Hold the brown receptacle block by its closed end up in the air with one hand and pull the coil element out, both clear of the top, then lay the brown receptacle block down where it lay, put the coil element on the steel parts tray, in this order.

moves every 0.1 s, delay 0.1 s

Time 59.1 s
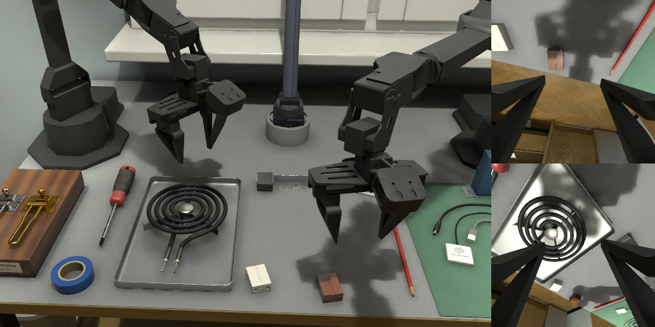C534 R479613421505599489572504569066 L540615370500599486598503518066

hold
hold
hold
hold
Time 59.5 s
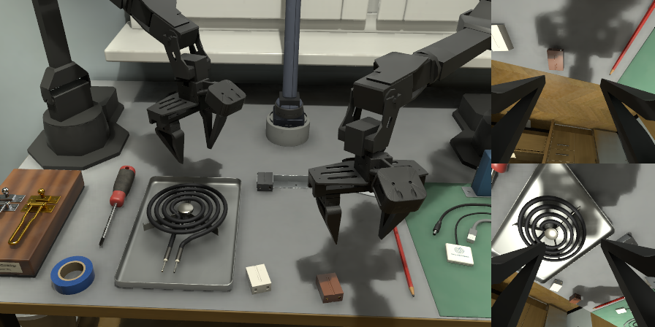C534 R479613421505599489572504569066 L540615370500599486598503518066

done
